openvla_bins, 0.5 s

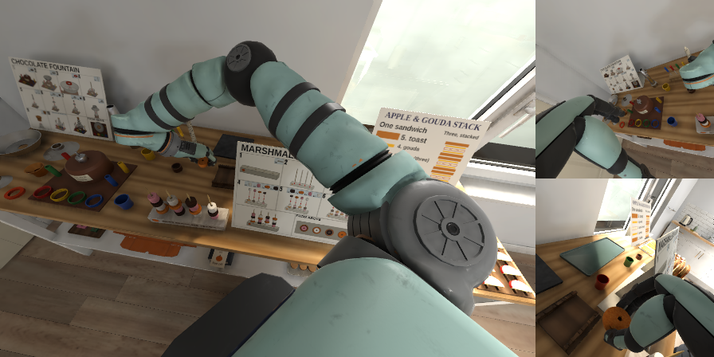R -203 -55 565, -7 35 94, 100 3 6, 27, tips 12 18 104, 18 57 105, 3 57 105. L -349 -50 124, -7 63 78, 62 63 -46, 81, tips 13 10 103, 18 -89 104, 3 -90 105. Base. Head -39 47. Camera 606, 7 -63 -78

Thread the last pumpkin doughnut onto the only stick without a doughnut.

174 179 86 131 123 122 37 128 130 128 127 126 128 129 127 128 128 128 128 128 128 128 255 128 128 128 128 128 128 128 128 128 128 128 128 128 128
